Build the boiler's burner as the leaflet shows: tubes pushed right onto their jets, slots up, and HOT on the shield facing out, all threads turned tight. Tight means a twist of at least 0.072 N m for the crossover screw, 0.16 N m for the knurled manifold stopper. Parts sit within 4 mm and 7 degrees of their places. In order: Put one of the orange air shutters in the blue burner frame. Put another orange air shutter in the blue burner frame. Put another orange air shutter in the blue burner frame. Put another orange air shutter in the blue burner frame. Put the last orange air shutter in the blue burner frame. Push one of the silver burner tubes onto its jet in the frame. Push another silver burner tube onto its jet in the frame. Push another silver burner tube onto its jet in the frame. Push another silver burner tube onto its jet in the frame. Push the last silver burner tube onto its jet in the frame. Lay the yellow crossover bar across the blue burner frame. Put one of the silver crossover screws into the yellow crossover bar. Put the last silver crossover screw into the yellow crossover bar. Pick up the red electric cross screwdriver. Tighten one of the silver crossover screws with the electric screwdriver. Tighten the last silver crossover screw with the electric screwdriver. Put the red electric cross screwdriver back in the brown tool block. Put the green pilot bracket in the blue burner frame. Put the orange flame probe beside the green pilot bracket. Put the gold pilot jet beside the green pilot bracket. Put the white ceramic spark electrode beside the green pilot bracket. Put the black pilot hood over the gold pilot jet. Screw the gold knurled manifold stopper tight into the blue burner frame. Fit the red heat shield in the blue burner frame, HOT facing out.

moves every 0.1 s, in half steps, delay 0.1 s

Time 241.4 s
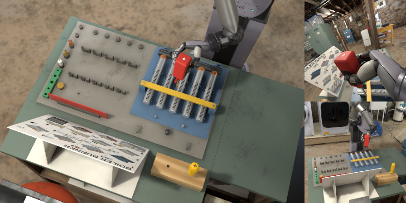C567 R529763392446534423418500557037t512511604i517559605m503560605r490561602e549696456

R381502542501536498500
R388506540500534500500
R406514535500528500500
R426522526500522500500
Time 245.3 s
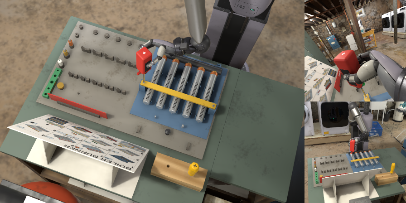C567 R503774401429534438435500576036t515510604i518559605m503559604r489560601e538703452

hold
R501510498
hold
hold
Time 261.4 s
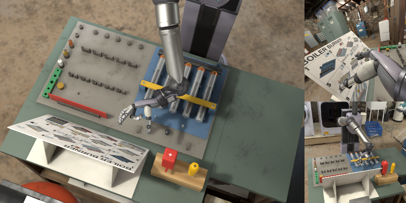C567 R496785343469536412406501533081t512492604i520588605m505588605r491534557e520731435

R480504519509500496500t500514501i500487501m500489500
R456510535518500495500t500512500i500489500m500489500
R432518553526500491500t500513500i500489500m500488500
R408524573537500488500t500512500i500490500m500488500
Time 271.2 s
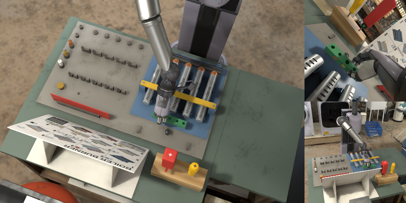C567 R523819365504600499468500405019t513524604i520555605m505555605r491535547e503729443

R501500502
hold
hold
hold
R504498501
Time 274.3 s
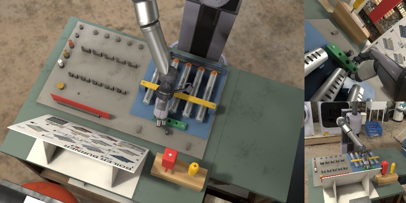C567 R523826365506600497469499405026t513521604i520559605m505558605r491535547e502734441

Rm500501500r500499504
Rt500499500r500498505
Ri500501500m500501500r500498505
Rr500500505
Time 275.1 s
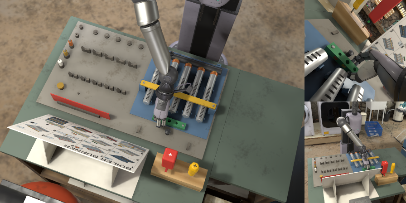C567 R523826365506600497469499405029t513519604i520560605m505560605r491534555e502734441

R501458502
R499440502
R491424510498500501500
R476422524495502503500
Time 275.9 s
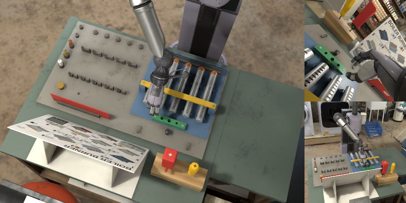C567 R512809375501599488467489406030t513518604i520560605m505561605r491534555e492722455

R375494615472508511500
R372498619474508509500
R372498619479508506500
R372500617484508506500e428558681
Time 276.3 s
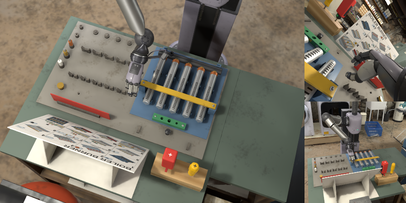C567 R491808393495596474464474410030t513518604i520560605m505561605r491534555e473728479

R378500612491508504500e452558680
R384502606498508501500e480534655
R389502601502506499500e509480611
R388502598507506498500e538418555
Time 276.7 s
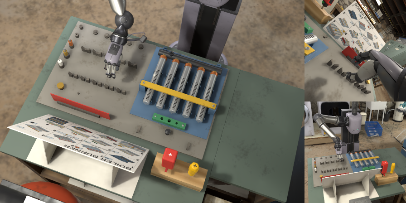C567 R471808410493595470461470413030t513518604i520560605m505561605r491534555e468734505

R383500599513508498500e556384508
R382498599518510497500e559386484
R389496595520508495500e550412477
R408496579520508495500e535444481
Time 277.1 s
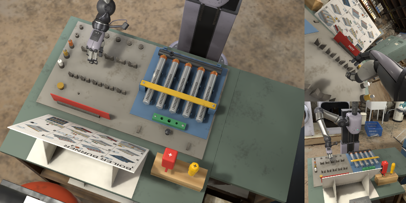C567 R453809425494597477457476413030t513518604i520560605m505561605r491534555e476717506

R428498562518506495500e522468488
R445498546516504496500e513484491
R453498540514504496500e507490496
R456498537513504498500e504494495
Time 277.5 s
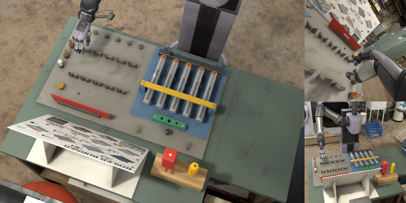C567 R443808435496599485455485412030t513518604i520560605m505561605r491534555e479713505

R451500540513504498500
R440502549516504496500
R433506558519504493500
R444508550519504493500
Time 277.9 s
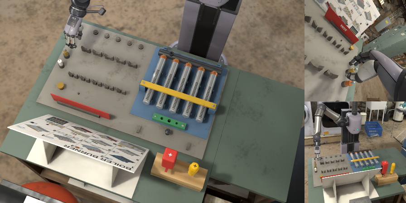C567 R433809443498600493452493412030t513518604i520560605m505561605r491534555e481710496

R460508536514502494500
R477506520
hold
R499500504502500501500
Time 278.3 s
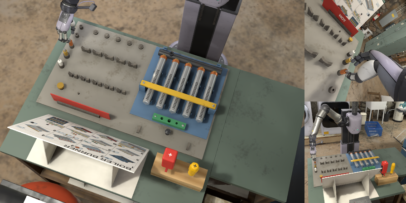C567 R428810448500600499452500413030t513518604i520560605m505561605r491534555e482711487

hold
hold
hold
hold
hold
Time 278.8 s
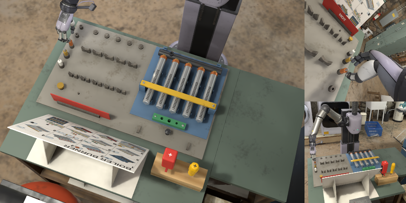C567 R428810448500600500451500413030t513518604i520560605m505561605r491534555e482711486

R502498499
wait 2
R501504498
R501512498
R501526498
R499538498e473528521
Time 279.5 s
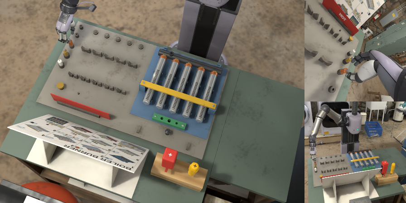C567 R428812447500600500451500413030t513518604i520560605m505561605r491534555e481712487

R500546500e467536526
R500546500
R502538501
R502528499
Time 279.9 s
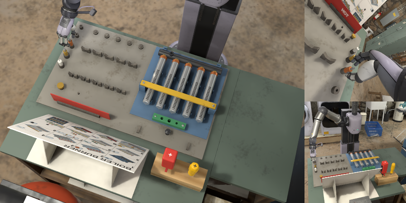C567 R427819447500600500452500413030t513518604i520560605m505561605r491534555e477717490

R502516499
hold
hold
hold
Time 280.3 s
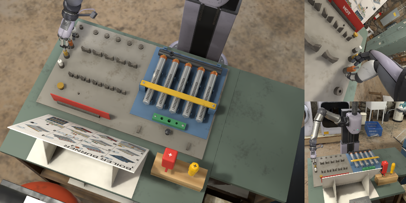C567 R427822447500600500452500413030t513518604i520560605m505561605r491534555e475719491

hold
Rt500504500i500496500m500496500
hold
Ri500496500m500496500
Rt500503500i500496500m500496500
Ri500496500m500496500
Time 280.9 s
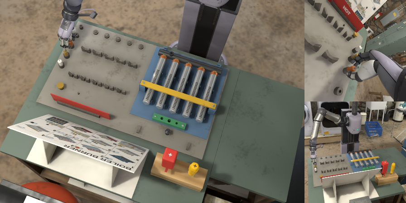C567 R427822447500600500451500413022t513522604i520556605m505557605r491534555e475719491

Rt500503500i500496500m500496500
Rt500503500i500496500m500496500
Rt500503500i500496500m500496500
Rt500503500i500496500m500496500
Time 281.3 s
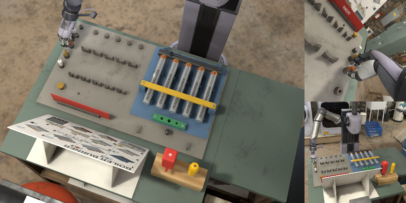C567 R427822447500600500451500413014t513525604i520551605m505552605r491534555e475719491

Rt500501500i500496500m501500500
Rt500498500i500496500m500501500
Ri500496500
Ri499495500
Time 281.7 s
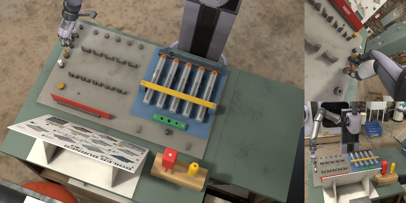C567 R427822447500600500451500413012t513524604i520547605m505551605r491534555e475719491

Rt500502500i499499500m500499500
Rt500508499i499498499m500496499r500500499
Rt500509498i499498498m500495498r500500497
Rt500506499i500498499
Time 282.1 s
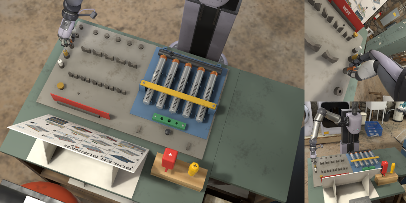C567 R427822447500600500451500413008t513526604i520544605m505551605r491534555e475719491

Rt500506498e495506517
Rt500507498i500498499m500495498r500500498e492508527
R502496501t500508498i499498499r500500498
R502490501t500509498i499497499m500494498r500500498
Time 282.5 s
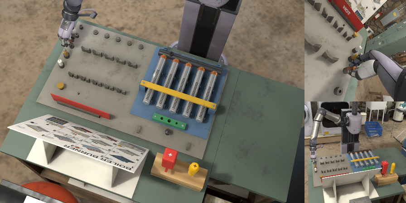C567 R427822447500600500451500413007t513527604i520543604m505550605r491534552e475719494

R502480501r500500498
R502468499t500509497m499492497r500501498
R502452499t500510497i499497499r500501498
R505438497r500501498
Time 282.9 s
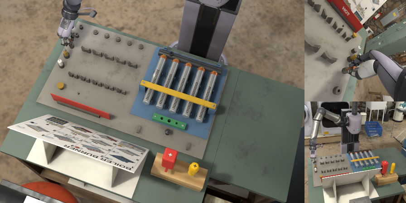C567 R427819447500600500451500413006t513528604i519542604m505550606r491535549e477716493

R513430491m500491496
R529430479t500510497r500501499
R553440461500498500500
R580456440t500511496e546456486
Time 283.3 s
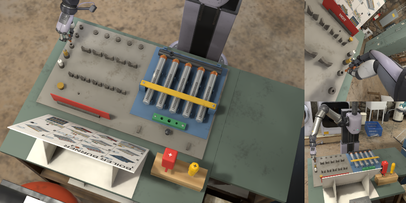C567 R429808445500600500451500413005t513528604i519541604m505550606r491536547e484708488

R603472420500496500500e536466498
R621486406500494500500t500512496i500497499m500490496e516480515
R631494401500494500500t500512496e489504536
R636498398501492498500e464526546
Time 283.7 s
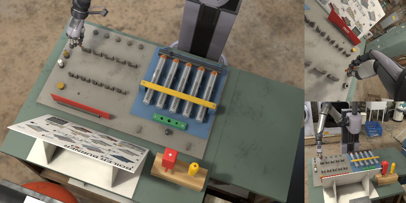C567 R445804433500600500453500412005t513529604i519541604m506550606r491536547e488704489

R637496396m499489495e456540531
R637494394500492500500e462538493
R637496394e480530455
R638496392498494501500i499499500e501518425
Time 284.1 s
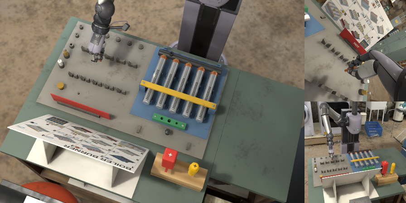C567 R466804416500600501457501410004t513529604i520540604m506550606r491536547e482710490

R638496392498494499500e519510406
R637498394498492499500e537506394
R637498394
R639498395498492499500
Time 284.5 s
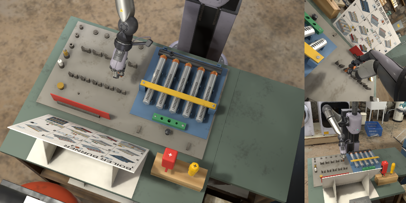C567 R487804399500600500460500409005t513529604i519541604m506550606r491536547e487711474

R639498395
R639498395498492499500
R639500395
R639500395500492500500
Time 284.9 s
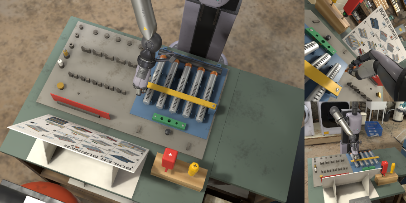C567 R509804382500600500463500407005t513529604i519541604m506550606r491536547e500712457

R633506401
R622514411498494499500e574550424
R600528429
R573540449498496499500
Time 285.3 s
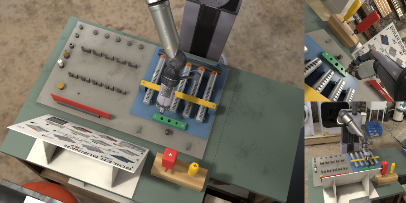C567 R529805366500600500466500406005t513529604i519541604m506550606r491536547e512719444

R545546467
R523542484
R510530495
R502516499t499512496i500499500m499488494
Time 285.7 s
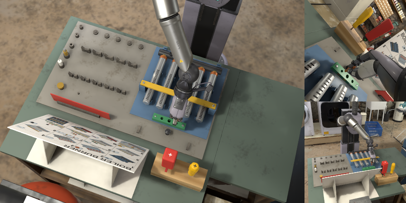C567 R537812360500600500467500406005t513529604i519541604m506550606r491536547e517725439

hold
hold
hold
R503504503498500506500
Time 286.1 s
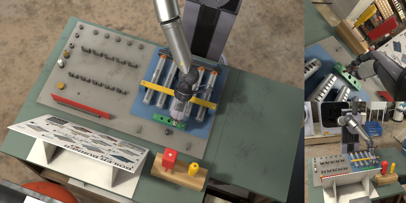C567 R536814360500600500467500406004t513529604i519541605m505550606r491536547e517726438

R505508504497500512500
R505510504496500513500
R503510503497500512500
R503510503
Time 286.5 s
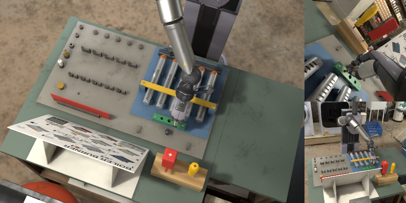C567 R537815360494600498467496406004t513529604i519541605m505550606r491536547e521726437

R501510502
hold
hold
hold
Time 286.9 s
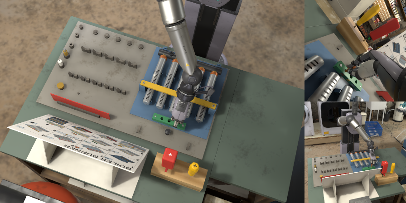C567 R537817361493600498467496406004t513529604i519541605m505550606r491536547e522727437

hold
R502500501i500500499
R502506501
R502514501
R502520501
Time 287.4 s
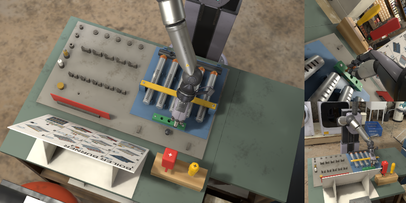C567 R537818360493600498467496406005t513529604i519541604m505550606r491536547e522727437

R502520501
R502516501
Rt498512496i500501500m499488493
hold
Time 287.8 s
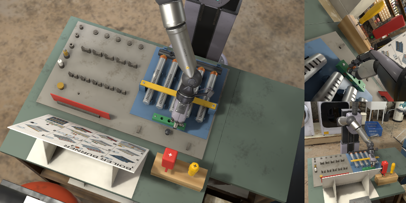C567 R537821360493600498467496406005t513529604i519541604m505550605r491536547e522729436

R501500502
hold
hold
Rt499509497i500499500m500491496
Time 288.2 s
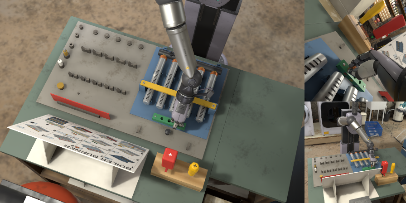C567 R537821360493600498467496406005t513529604i519542604m504550605r491536547e522729436

Rt499503499i500499500m500497499
Rt500499500i500501500m500501500
Rt500498500i500503500m500502500
Rt500496500i500504500m500503500
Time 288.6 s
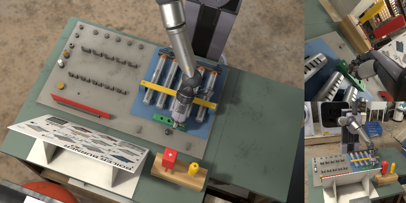C567 R537821360493600498467496406008t513527604i519543604m504552605r491536547e522729436

Rt500496500i500505500m500504500
Rt500493500i501511501m501506500r500499504
Rt500496500i500511501m501504500
Rm501502500r500499504
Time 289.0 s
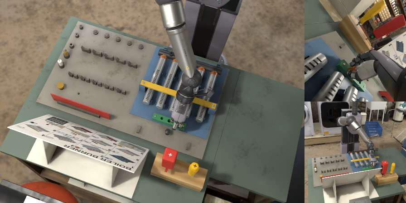C567 R537821360493600498467496406022t513521604i520553605m504557605r491535550e522729436

Ri500504501r500499504
Rr500499504
Ri500501500
hold
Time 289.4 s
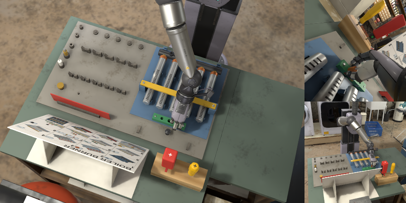C567 R537821360493600498467496406024t513521604i520557605m505558605r491534555e522729436

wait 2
R502490501t499497501i500503500m500503500
R502480501
R501458502
R497440503e484466518
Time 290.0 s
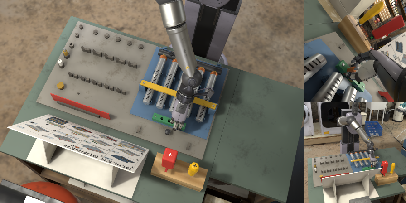C567 R537818360493600498467496406030t512518605i520560605m505560605r491534555e522728436

R484428512e475454528
R465426525500502500500e462448539
R437440546e446444549
R409456563501504498500
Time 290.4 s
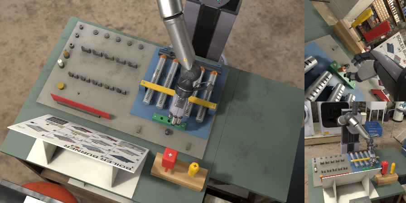C567 R532808363493600498467496406030t512518605i520560605m505561605r491534555e517720442

R381474580501506498500
R365488590501508496500
R357496598e406470585
R354500599501506496500e402480592
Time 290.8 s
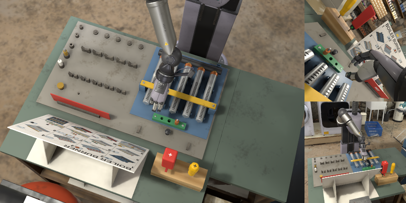C567 R512804376494600498464496407030t512518605i520560605m505561605r491534555e504712453

R354500601501506496500e404488599
R354500599501508496500e414494602
R356500600
R356500600502508499500
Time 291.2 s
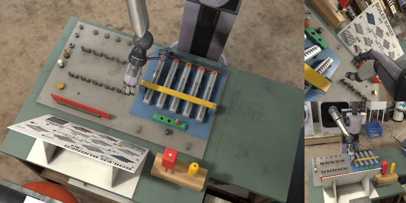C567 R488804392496600498460497408030t512518605i520560605m505561605r491534555e490711470

R356500600502506499500
R354500599502508499500
R355500597501506498500e497482553
R355500597501508498500e524470511
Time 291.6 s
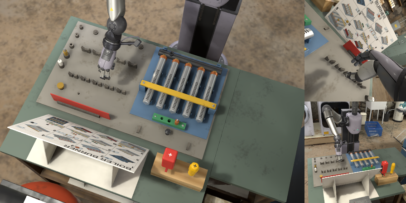C567 R465805408498600499457498410030t512518605i520560605m505561605r491534555e483710484

R353498597501508498500e543468469
R355496597502508499500e535482452
R355498595e513506456
R362502589500506500500e485526473
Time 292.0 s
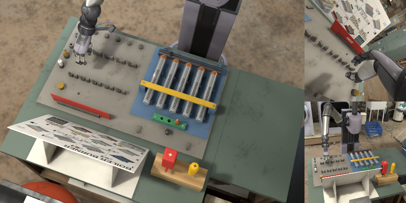C567 R442805423499600499454499411030t512518605i520560605m505561605r491534555e489707479

R383514578e468538489
R409522563502504499500e461542499
R442528541e465536504
R470526523e473528507
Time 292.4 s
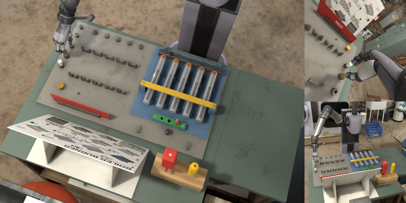C567 R425808435500600500452500412030t512518605i520560605m505561605r491534555e483713478

R489518509500502500500e484518506
Re493510504
hold
hold
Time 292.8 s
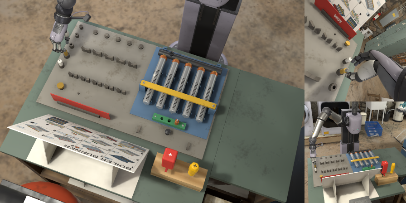C567 R423811436500600500451500413030t512518605i520560605m505561605r491534555e481715478

R502498501
hold
R502502501
R502506501
R500518500
R500530500
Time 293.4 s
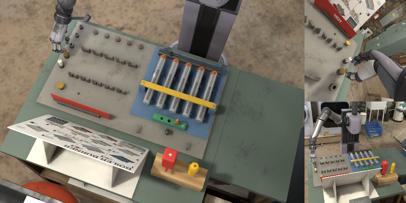C567 R423812436500600500451500413030t512518605i520560605m505561605r491534555e481716479

R500540500
R500546500
R502544501
R502534501
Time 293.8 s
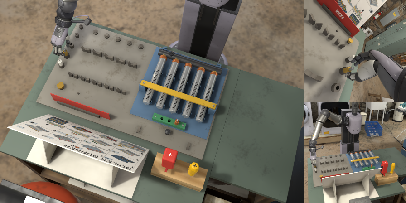C567 R423819436501600500451500413030t512518605i520560605m505561605r491534555e477720480

R502522501
hold
hold
hold
